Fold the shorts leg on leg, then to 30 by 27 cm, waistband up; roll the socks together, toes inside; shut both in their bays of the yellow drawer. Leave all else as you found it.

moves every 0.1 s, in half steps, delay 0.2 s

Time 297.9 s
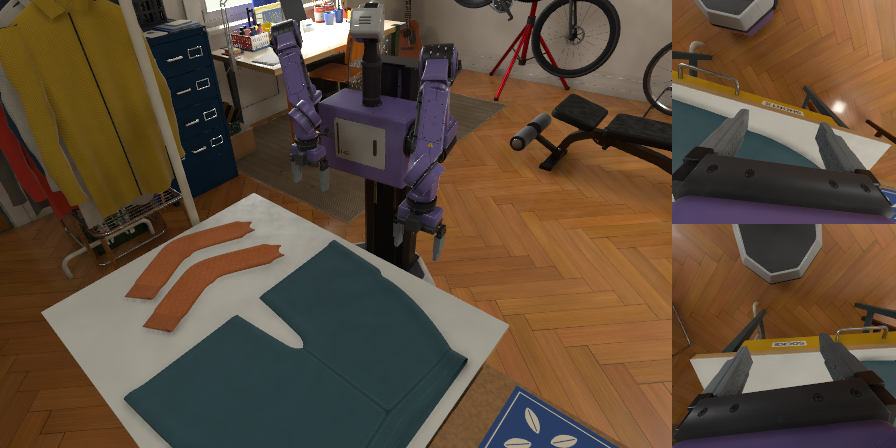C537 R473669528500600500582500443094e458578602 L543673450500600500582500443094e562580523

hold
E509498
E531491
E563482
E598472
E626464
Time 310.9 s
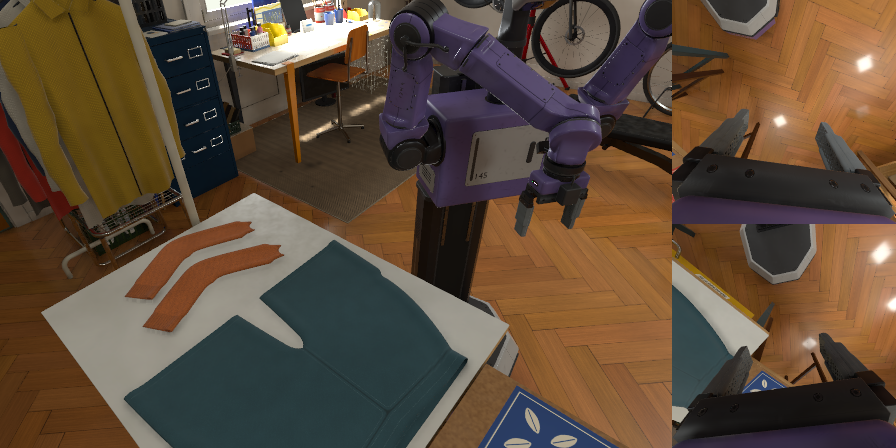C537 R599637422500600500599500516094e538546464 L703640414500600500599500516094e667548482

B500500413
B500500413
B500500413
B500500415
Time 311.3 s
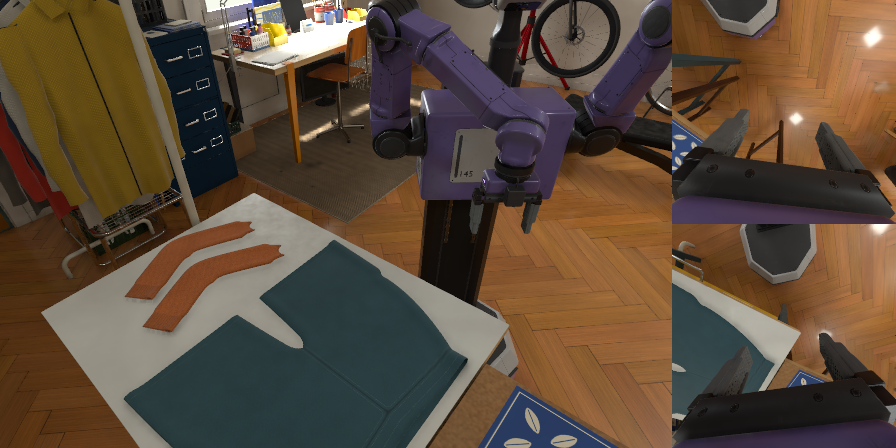C537 R574637424500600500599500487094e526546483 L671640388500600500599500488094e654548461

B500500418
B500500421
B500500425
B500500430
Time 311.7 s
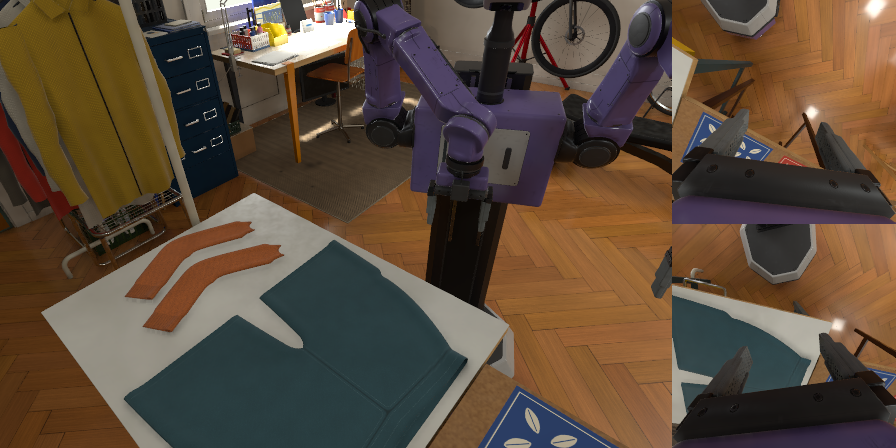C537 R556637430500600500594500467094e522546496 L643640374500600500594500467094e644548450

B500500435
B500500441
L503500501 B500500447
B500500454
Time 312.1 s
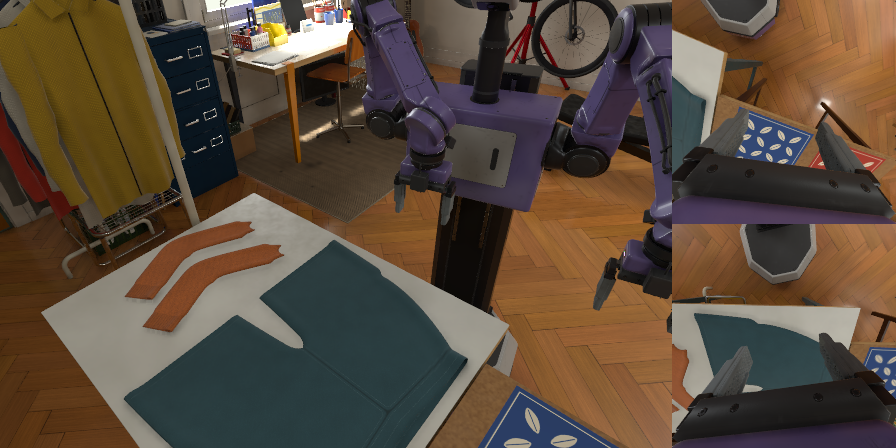C537 R540637439500600500586500449094e520546511 L615640367500600500586500449094e630548441

R502498499 B500500460
B500500468
L502500499 B500500476
R502500499 B500500484
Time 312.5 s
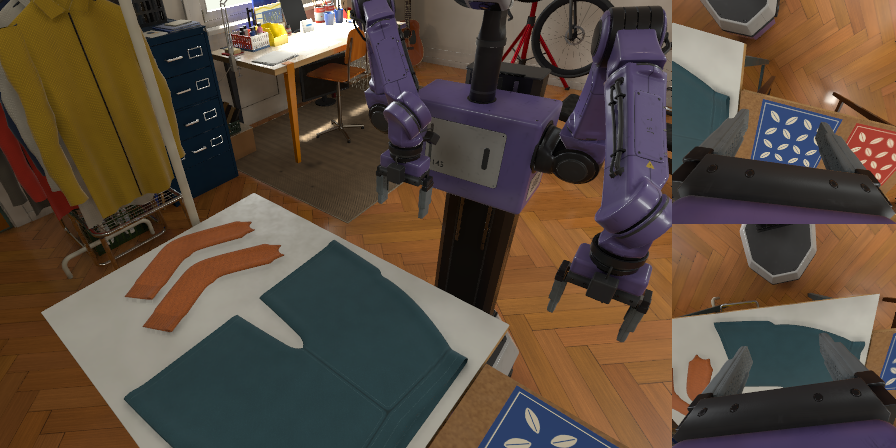C537 R531637447500600500578500438094e521546521 L596640365500600500578500438094e620548437

L504500499
hold
hold
hold
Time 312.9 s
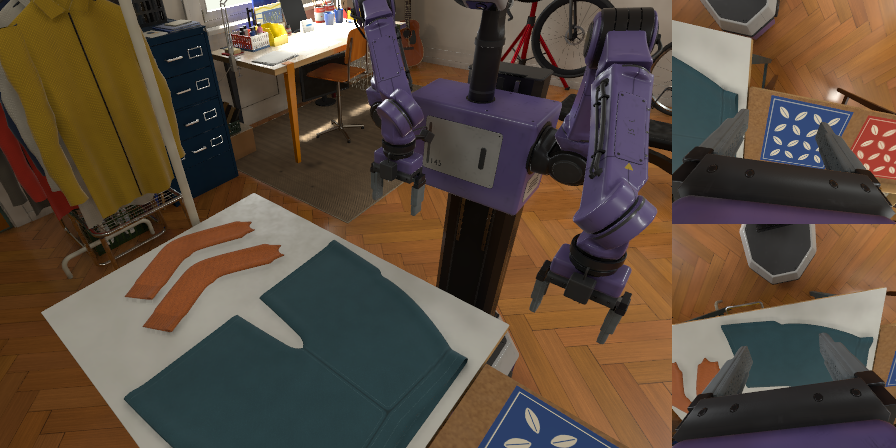C537 R529637449500600500576500435094e521546525 L590640365500600500576500435094e616548435

hold
hold
R495506504500494500460 L494504502500506500460
R490512506500488500460e470506502 L490510503500512500460
R482520513500478500463e449512505 L482520507500522500473
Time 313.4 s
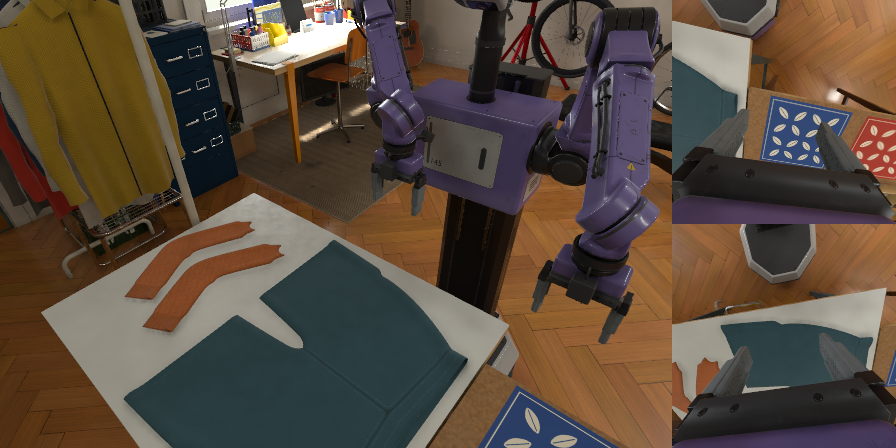C537 R529637449500600500576500435094e521546525 L591640365500600500576500435093e617548435

R475526516500472500500e429518506 L477526510500530500500
R469534522500466500500e420526508 L471530512500536500500
R464538523500462500500e413532509 L466532513500538500500
R464540526500460500500e414536510 L466534513500540500500
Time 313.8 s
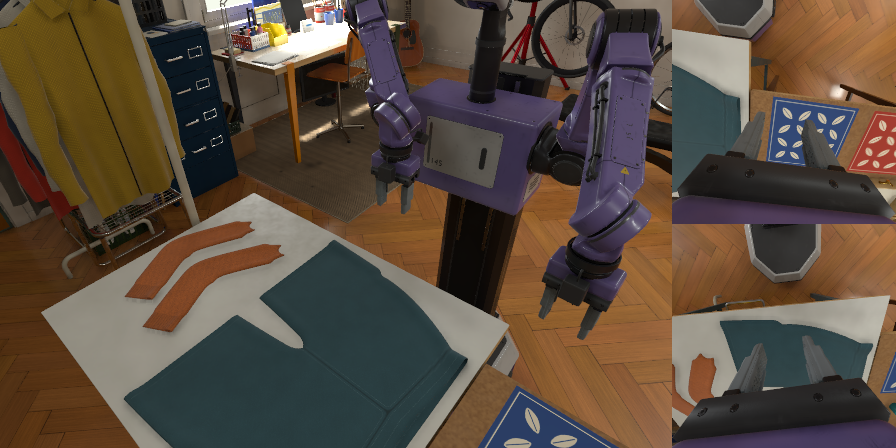C537 R526640451500600500583500444052e512548525 L588643366500600500568500426052e617548434

R463538524500458500500e424534512 L464536513500542500500
R463540524500458500500e437532512 L464536513500544500500
R463540524500458500500e448528513 L464536513500544500500
R464540526500458500500e454528513 L466536513500542500500
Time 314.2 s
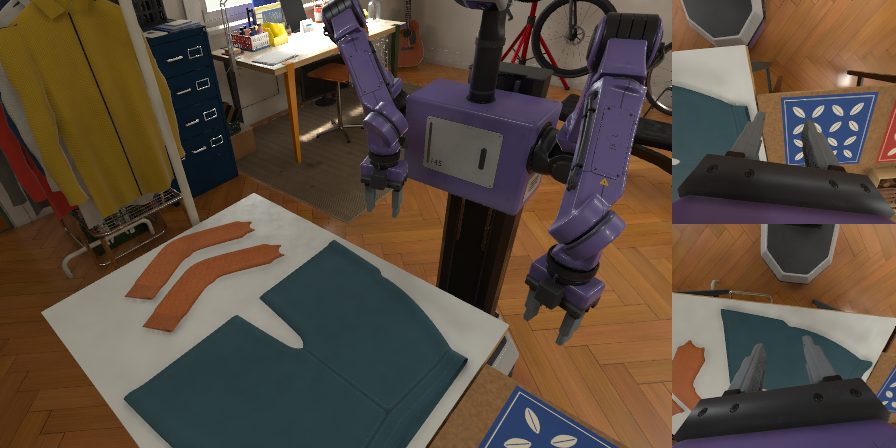C537 R521646455500600500593500464052e499554527 L583649368500600500550500413052e616550431

R465540524500458500500e455528515 L466536513498542501500
R465540524500458500500e456530516 L465536514500542500500
R463540524498460501500e456532516 L465536514500542500500
R464540526500460503500e457532518 L465536514500542500500
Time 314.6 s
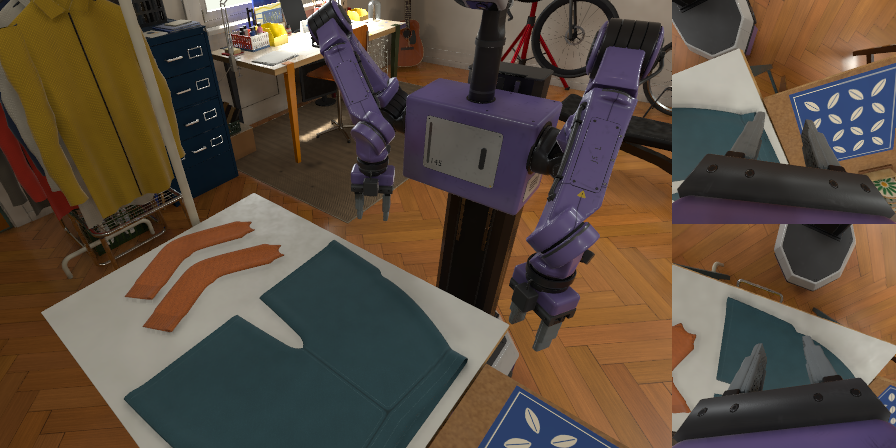C537 R515652458501600500599499486052e492558530 L578654370500600500528500404052e615552427

R463540524501458502500e459532519 L464536513501542502500
R464540526501458502500e460534518 L465536514500542500500
R463540524500458500500 L464536513498542501500
R463538524500458500500 L464536513498542501500
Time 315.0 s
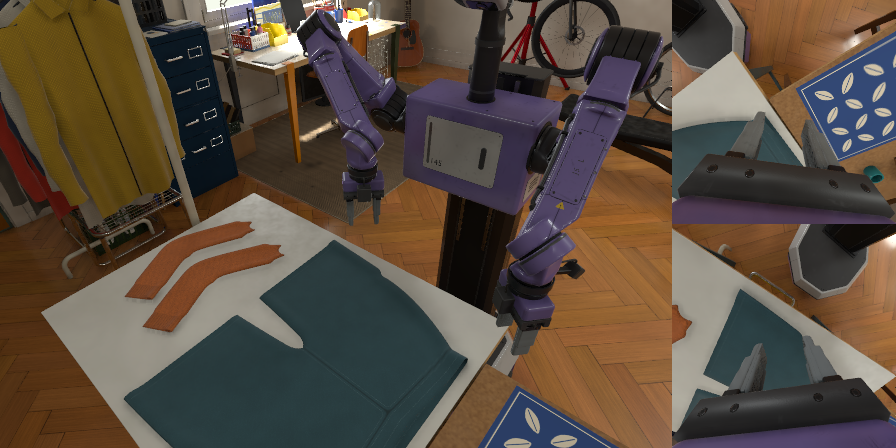C537 R509659462500600500600500508052e485563532 L572660372500600500506500400052e613554423

R464540526500458500500 L465536511498542501500
R464540526500458500500 L465536514501544502500
R464540526500460500500 L466536513500544500500
R463540524500460500500 L466536513500542500500
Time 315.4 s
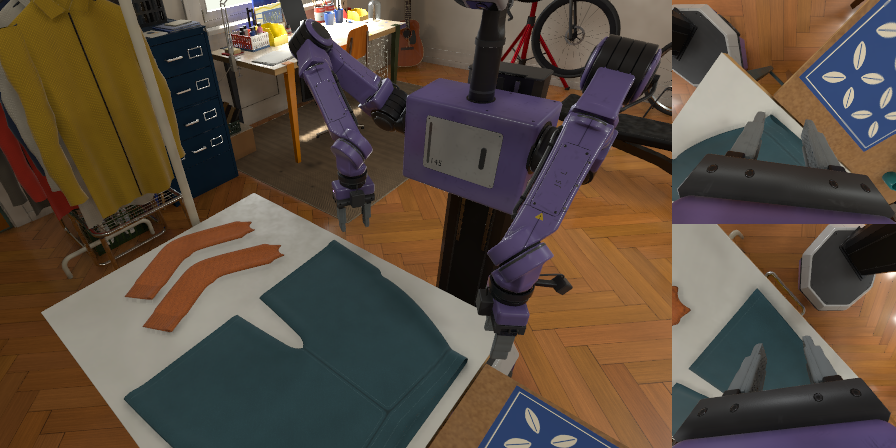C537 R504664466500600500596500528052e480568535 L567665374500600500485500401052e611556421

R463540524500460500500 L465536514500542500500
R464540526500458503500 L464536513500542500500
R464538526500458503500 L464536513500542500500
R465536524500460503500 L468536512500540500500
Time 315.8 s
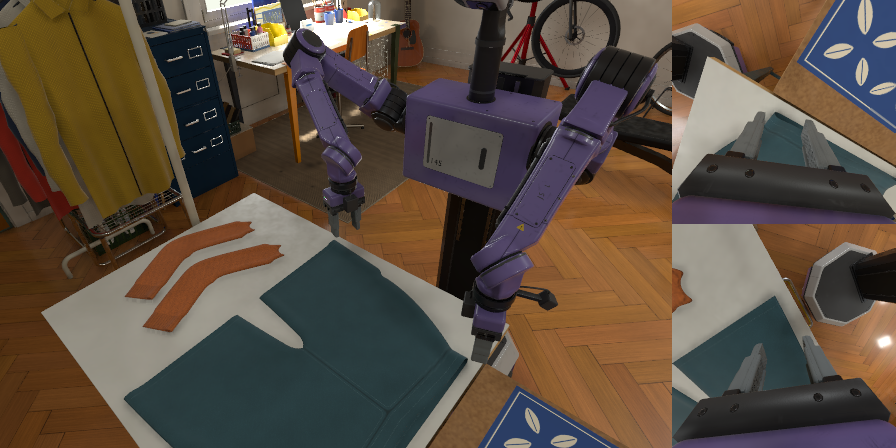C537 R498670469501600500587499549052e476574539 L562671376501600500463500407052e608560417

R469534522500464500500 L471532512501538502500
R473530518500468500500 L474526509500532503500
R478524514500476500500 L478522508500526503500
R487516509500484500500 L485514505498516501500
